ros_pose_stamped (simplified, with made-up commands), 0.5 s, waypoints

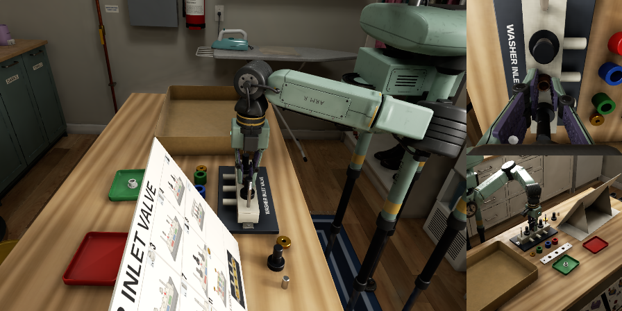R 575 232 950, 0 0 -100, 100 0 0, 16. Base. Camera 638 844 1383, -4 -85 -52, -100 2 4
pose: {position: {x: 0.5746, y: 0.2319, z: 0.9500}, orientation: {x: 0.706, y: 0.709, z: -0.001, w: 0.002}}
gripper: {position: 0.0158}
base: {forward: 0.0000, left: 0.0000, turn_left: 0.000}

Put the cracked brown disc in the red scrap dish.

pose: {position: {x: 0.6075, y: 0.2361, z: 0.9734}, orientation: {x: 0.706, y: 0.709, z: 0.000, w: -0.001}}
gripper: {position: 0.0092}
base: {forward: -0.0007, left: 0.0004, turn_left: 0.000}
